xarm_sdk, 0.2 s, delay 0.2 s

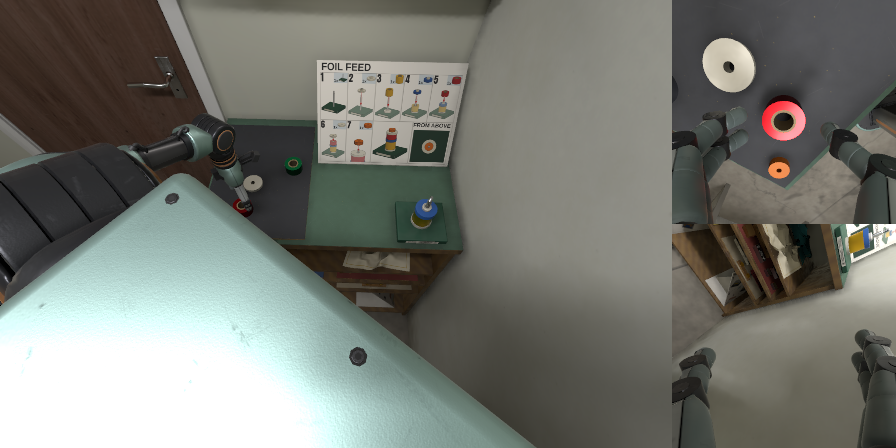R 163 -187 27, 77 36 -52, 57 -3 82, 126, tips 0 -75 146, 12 74 147, -12 74 147. L 322 559 80, 0 0 -100, -34 -94 0, 69, tips 0 44 146, 12 -42 147, -12 -42 147. Base. Head 39 61. Camera 99 37 822, 37 30 -88, 63 -78 0
right.set_servo_cartesian([163.5, -187.0, 27.2, 122.2, -13.0, 107.0])
right.set_gripper_position(850)
right.move_thumb(0.0, -74.9, 145.6)
right.move_index(11.5, 73.6, 146.7)
right.move_middle(-11.5, 73.6, 146.7)
left.set_servo_cartesian([321.6, 558.6, 80.4, -179.8, -0.1, -20.1])
left.set_gripper_position(464)
left.move_thumb(0.0, 43.8, 146.0)
left.move_index(11.5, -42.1, 146.7)
left.move_middle(-11.5, -42.2, 147.0)
base.move(0.0, 0.0, 0.0)
head.move(39.0, 61.3)

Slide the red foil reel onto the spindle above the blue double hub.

right.set_servo_cartesian([164.3, -184.3, 27.6, 122.3, -12.8, 106.9])
left.set_servo_cartesian([322.5, 561.5, 78.3, -179.9, 0.0, -20.1])
left.set_gripper_position(467)
left.move_thumb(0.0, 44.0, 146.0)
left.move_index(11.5, -42.1, 146.8)
left.move_middle(-11.5, -43.0, 147.0)
base.move(0.5, -7.9, 1.2)
